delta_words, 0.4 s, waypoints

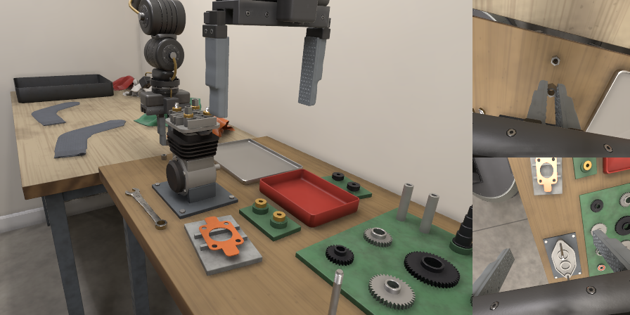R 36 73 356, 0 100 0, 84 0 55, 110. L -166 275 796, -1 100 0, 84 1 55, 12. Base. Camera 339, 1 37 93, 100 -3 0

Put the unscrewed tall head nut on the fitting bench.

R right 0 L right 1 down 49 tipaway 0 close 12 B500500500
